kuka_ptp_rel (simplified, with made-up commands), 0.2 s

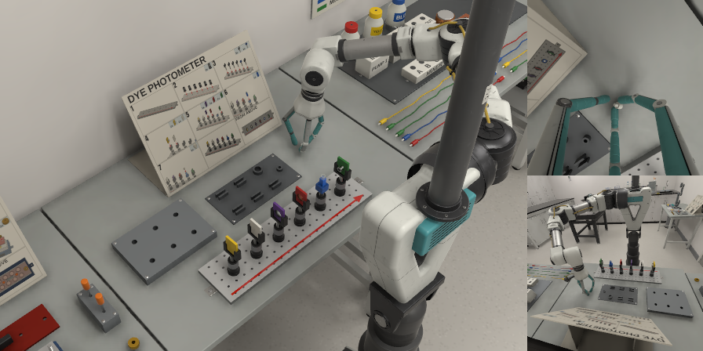R joints 86 51 -105 85 -93 64 15, 583 -261 13, 10 4 -99, -94 -33 -11, 16, tips 0 -18 199, 11 6 198, -12 6 198. Torso joints 369. Base. Camera -378 707 1406, 51 -43 -75, -65 -76 0

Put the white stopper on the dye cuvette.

PTP_REL {A1 0.46, A2 -1.52, A3 -0.81, A4 -2.23, A5 1.66, A6 1.78, A7 -1.15}
GRIP(13.0)
